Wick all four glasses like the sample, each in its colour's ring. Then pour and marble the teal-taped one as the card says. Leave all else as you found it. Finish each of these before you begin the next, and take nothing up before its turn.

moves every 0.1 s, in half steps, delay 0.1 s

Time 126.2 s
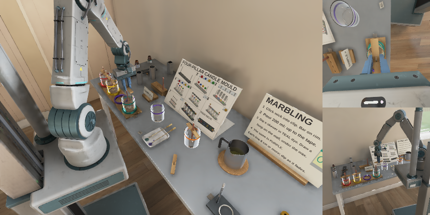C541 R443650465501600500418500442018e431526408

R472498516
R487500507
hold
hold
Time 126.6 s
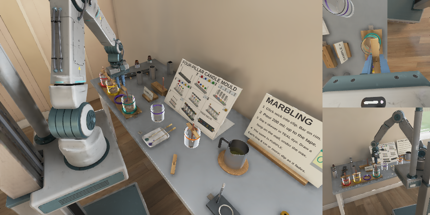C541 R437650468500600500419500442018e429526409

hold
R515510504
R528520509498502499500
R530526510
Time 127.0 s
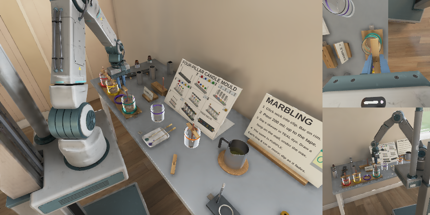C541 R440652469500600500418500442018e430528411

R522526507
R510524503
R504522501
R500520500
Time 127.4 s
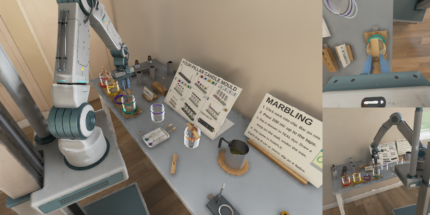C541 R443657470501600500418500442018e432531415

R500516500
R501510498
hold
hold
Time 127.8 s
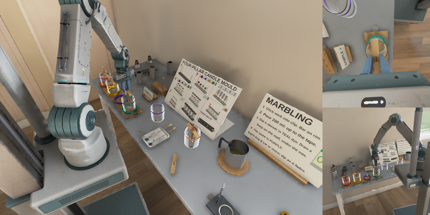C541 R443659470501600500418500442018e432532416

hold
R500524500
R500546500
R500554500
R500544500
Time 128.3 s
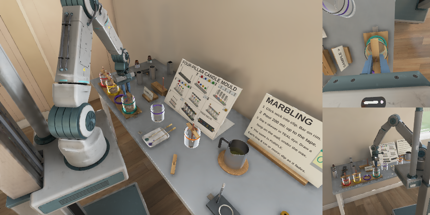C541 R443665470501600499418500442018e433536421

R498530499
R500518500
R500510500
hold
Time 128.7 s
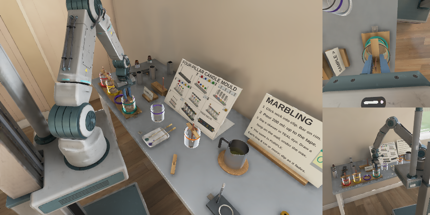C541 R443671470501600500418500442018e434539424

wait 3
R501500498
R501502498
hold
hold
R500502500499500502516
